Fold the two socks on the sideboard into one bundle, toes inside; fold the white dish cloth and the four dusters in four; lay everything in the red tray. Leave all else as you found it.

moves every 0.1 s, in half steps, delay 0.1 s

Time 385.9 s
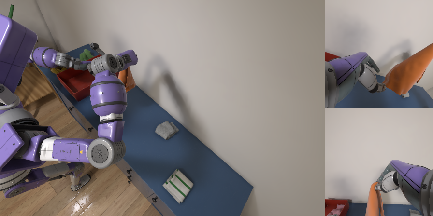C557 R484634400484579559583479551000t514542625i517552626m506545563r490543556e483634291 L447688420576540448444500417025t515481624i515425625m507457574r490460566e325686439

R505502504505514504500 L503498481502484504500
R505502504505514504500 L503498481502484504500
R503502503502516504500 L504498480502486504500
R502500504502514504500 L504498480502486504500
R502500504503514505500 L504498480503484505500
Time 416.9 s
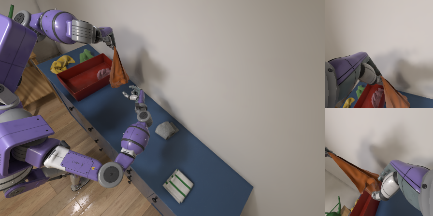C557 R487682393418521553554500584024t515519624i515574626m507544574r490540566e483675279 L467634421526594521492524403000t513458624i517448626m507455563r490456556e385617413

hold
hold
hold
hold
hold
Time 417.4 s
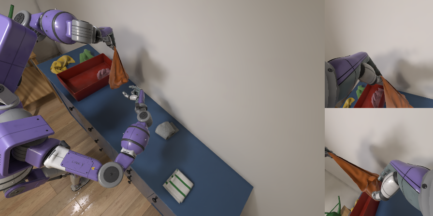C557 R487682393418521553554500584024t515519624i515574626m507544574r490540566e483675279 L467634421526594521492524403000t513458624i517448626m507455563r490456556e385617413

hold
hold
hold
hold
hold
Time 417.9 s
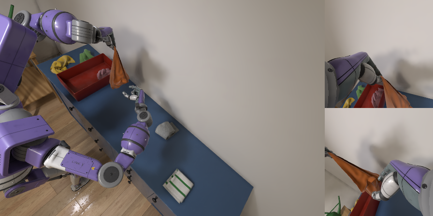C557 R487682393418521553554500584024t515519624i515574626m507544574r490540566e483675279 L467634421526594521492524403000t513458624i517448626m507455563r490456556e385617413

hold
hold
hold
hold
R498500499503500500500i500499500
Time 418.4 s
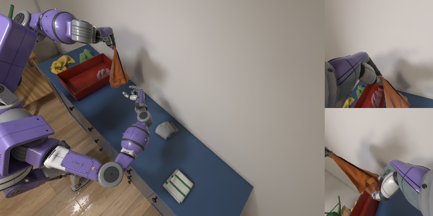C557 R487682393418521553554500584024t515519624i515574626m507544574r490540566e483675279 L467634421526594521492524403000t513458624i517448626m507455563r490456556e385617413

R494500498511508491500
R488500495519514482500t500506499i500494499e485520471
R485500493521518479500t500502500i500497500e481526467
R484500494521518479500t500503500i500497500e479530469
R484500494522518477500t500509498i501490498m500500498r500500498e478536476
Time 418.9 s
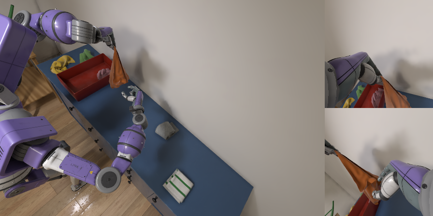C557 R485682392427524564562482577019t515523624i515571625m507544574r490540566e479680273 L467633421526594521492524403000t513458624i517448626m507455563r490456556e385617413

R484500494522516477500t500501500i500498500m500500501r500500501e474546478
R484500494524516478500t500507499i500493499m500500499r500500499e469556484
R483500496523518480500t499496501i499505501m500500501r500500501e464564490
R483500496523518480500e459572496
R484502494521516479500t500495501e453578502
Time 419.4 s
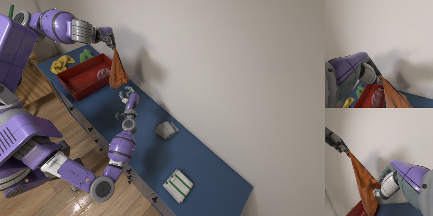C557 R481682391442523579566456561011t515528623i515565625m507544573r490540565e472692269 L467633421526594521492524403000t513458624i517448626m507455563r490456556e385616413

R484502494522516477500e448580508
R484502494524518478500i500501500
R485502495523518480500
R484502497521516479500
R484502497522516477500
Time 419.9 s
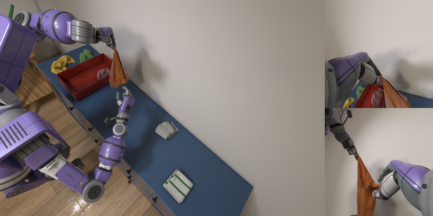C557 R478682390463514592562430536018t515523624i515570625m507544574r490540566e454716273 L467633421526594521492524403000t513458624i517448626m507455563r490456556e385617413

R483502496524518478500
R484502497523518480500
R484504500520516480500
R488504511513510488500
R493500520
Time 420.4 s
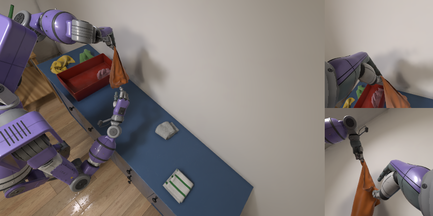C557 R474682389478502598551415513018t515523624i515570625m507544574r490540566e434731285 L467633421526594521492524403000t513458624i517448626m507455563r490456556e385617413

R495498524501500498500
R495500527
R495500527
R493500526
R493500526
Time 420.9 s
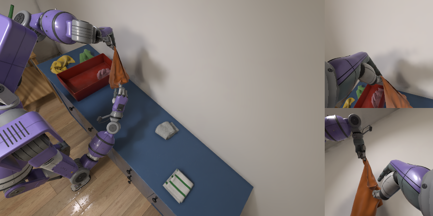C557 R473682396480500598549414510018t515523624i515570625m507544574r490540566e433733292 L467634421526594521492524403000t513458624i517448626m507455563r490456556e385617413

R495500527
R495500527
R495500524
hold
R499500504
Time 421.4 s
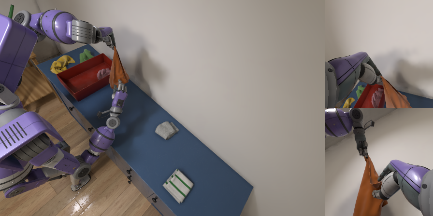C557 R471682403480500598549414510018t515523624i515570625m507544574r490540566e433733298 L467634421526594521492524403000t513458624i517448626m507455563r490456556e385617413

hold
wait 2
R497500497t500504500i500497500
R494500498t500505500i500496500
R496500499t500505500i500496500
Rt500504500i500495500
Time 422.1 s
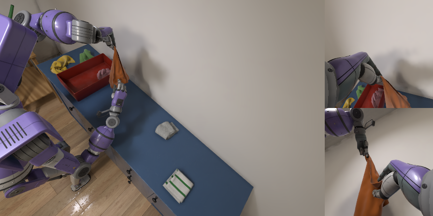C557 R470682403480500598549414510015t515526624i515568625m507544574r490540566e433733298 L467634421526594521492524403000t513458624i517448626m507455563r490456556e385617413

Rt500504500i500496500
Rt500504500i500495500
Rt500504500i501495500
Rt500504500i501495500
Rt500504500i501495500
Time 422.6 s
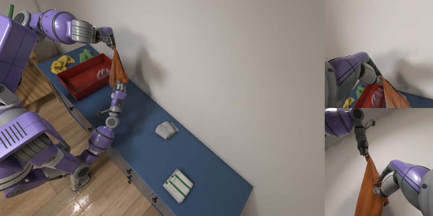C557 R470682403480500598549414510005t515532624i515561625m507544574r490540566e433733298 L467634421526594521492524403000t513458624i517448626m507455563r490456556e385617413

Rt499504500i500495500
Rt499504500i500495500
Rt500504500i500495500
Rt500505500i501495500
Rt500505500i501495499
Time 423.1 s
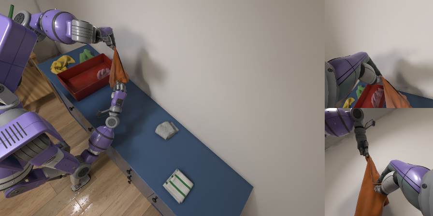C557 R470682403480500598549414510000t515538624i516554626m507544574r490540566e433733298 L467634421526594521492524403000t513458624i517448626m507455563r490456556e385617413

Rt500506500i501493498
Rt500507499i500497499
Rt501511496i501491497r500500499
Rt502519493i503483493m500500497r500500497e492502506
Rt503525490i504477490e480506517
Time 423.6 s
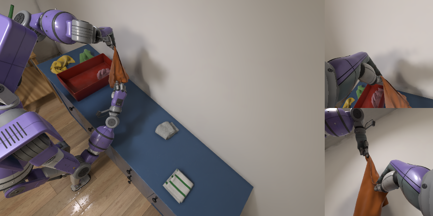C557 R470682403480500598549414510000t514538626i517551626m507544574r490540565e433734298 L467634421526594521492524403000t513458624i517448626m507455563r490456556e385617413

Rt503527490i504477490m500500497r500500497e469508526
R501500498496498502500m500500497r500500497e479506519 L497504500500502500500
R511496491488496508500t502527490m500500497e525492477 L493512499502510501500
R519492484480496514500m500500497r500500497e579472431 L490518496502518501500
R521490481477496514500m500500497r500501497e606450409 L487522497500520503500
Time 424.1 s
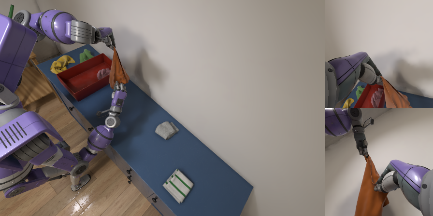C557 R471682403478504598552416514000t514538626i517551625m507544569r490540561e431734300 L466635421527594521489525404000t513458624i517448626m507455563r490456556e384617415

R520488480477496514500m500500497e596442419 L487522497502520504500
R520486480477494514500m500500497r500501498e562456450 L486522498502520504500
R519488482477496514500m500500497r500501498e526480485 L486522498502520501500
R519490484478500507500m500501498e513492501 L486524501502518504500
R517490486477500502500r500501499 L486528501502516504500
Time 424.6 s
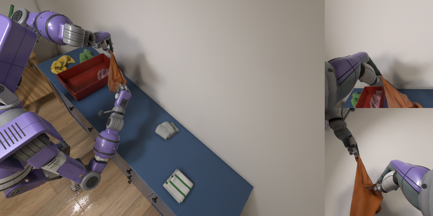C557 R477679397473523593561429535000t514538626i517551625m507544564r490542557e451723284 L463641420528594517468526409000t512458624i517448626m507455563r490456556e376621424

R517490486477500499500m500501499r500501499 L489528501502516504500
R516490485476502497500 L487526499503516505500
R515490486477502499500 L487526499503514505500
R513490488479502497500 L487526499502514504500
R515488486477502496500 L489528501502516504500
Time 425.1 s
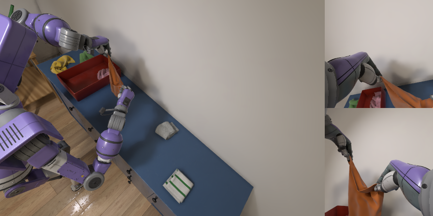C557 R481677393474541587561437548000t514538626i517551625m507545563r490543556e457718283 L459648420526595516456527415000t512458624i517448626m507455563r490456556e372625429

R513488488476500497500 L489528501503514505500
R513490488477500499500 L487528499503514505500
R515490486477502496500 L487528499503516503500
R513490488475502492500 L487530499506516502500
R511488491475504489500 L487532499506516502500e478512513
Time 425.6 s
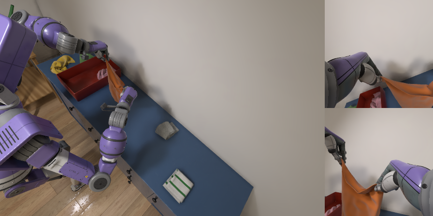C557 R485675389477561576559447561000t514538626i517551625m507545563r490543556e469706282 L456656420525595516442528424000t512458624i517448626m507455563r490456556e365630434

R512488489474504488500 L490536499507516501500
R512488489472504486500 L489534498507516501500
R512488489472506486500 L489534498509516502500
R512488489473506485500 L489534498507516501500
R512488489473504485500 L490536499507516501500
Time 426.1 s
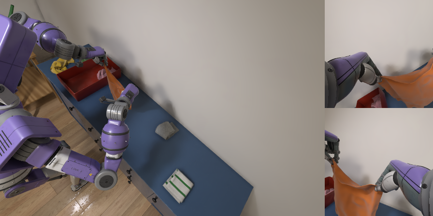C557 R488673386488579560557456569000t512539626i517550625m507545563r490543556e476695283 L453665420526595519432532434000t511458624i517448626m507455563r490456556e361634437

R511490491476504488500 L489532501506514502500
R508492494485502493500 L493518499504510501500
hold
L501500498
hold
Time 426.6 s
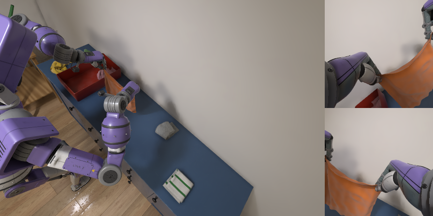C557 R491671383497588547555463575000t512539625i517550625m507545563r490543556e481687286 L451671420527594521425534444000t511458624i517449626m507455563r490456556e357638440

hold
hold
L500498500
hold
hold
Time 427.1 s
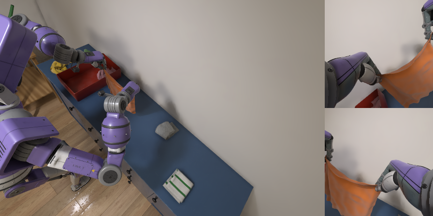C557 R491671383497588547555463575000t512539625i517550625m507545563r490543556e481687286 L451671420527594520425534443000t511458624i517449626m507455563r490456556e357638440

hold
hold
hold
hold
hold
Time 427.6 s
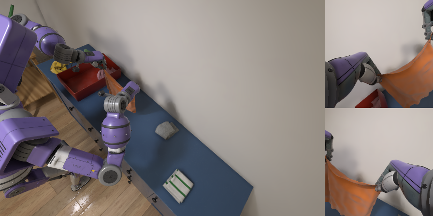C557 R491671383497588547555463575000t512539625i517550625m507545563r490543556e481688286 L451671420527594520425534443000t511458624i517449626m507455563r490456556e357638440

hold
hold
hold
hold
hold
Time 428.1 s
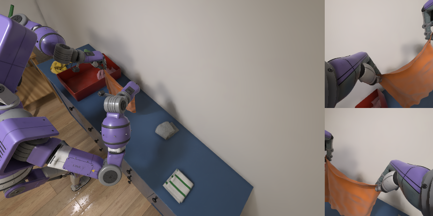C557 R491671383497588547555463575000t512539625i517550625m507545563r490543556e481688286 L451671420527594520425534443000t511458624i517449626m507455563r490456556e357638440

R491512492499502502500 L493510496
R485522484496502502500 L485522490499500502500
R483524480494500500500 L482526487e496504502
R483524480494500500500 L484526488497500503500
R483526483494500500500 L485526490
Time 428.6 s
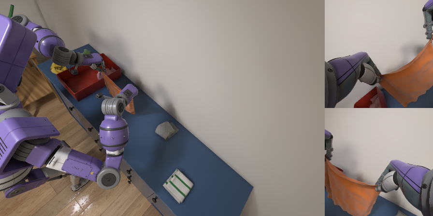C557 R488675380496589545556465575000t512539625i517550625m507545563r490543556e479688282 L448674418527594520425534443000t511458624i517449626m507455563r490456556e356639440

R483526483493500502500 L484528488
R484524481 L482524490499500502500
R484526481496502502500 L485524490499500504500
R492524491494502500500 L494524495
R502524501 L502524501499500502500
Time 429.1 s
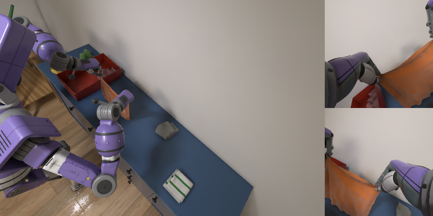C557 R484682375496591541557469576000t511539625i517550625m507545563r490543556e477688275 L444681415525595519424531443000t511458624i517449626m507455563r490456556e355642441

R505524507497500500500 L505524507497500503500
R506522508497500500500 L506522508
R511522512494500500500 L512522510497500503500e506506500
R518522516 L517522514497500503500e504508501
R518522519496500502500 L518522519497500503500e506506500
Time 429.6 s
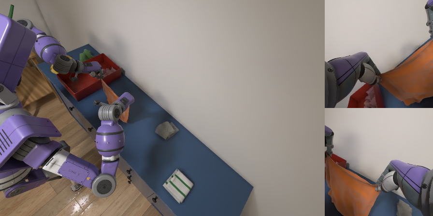C557 R485688377496593537557472577000t511539625i517550625m507545563r490543556e476690276 L445688416523596517424528442000t511457624i517449626m507455563r490456556e356645442

R518522519496500502500 L518522519497500503500e504510501
R518522519496502502500 L518522519497500503500
R517522517496502502500 L518524519497500503500
R517522517494502500500 L517522517497498503500
R517520517 L515520516497498503500
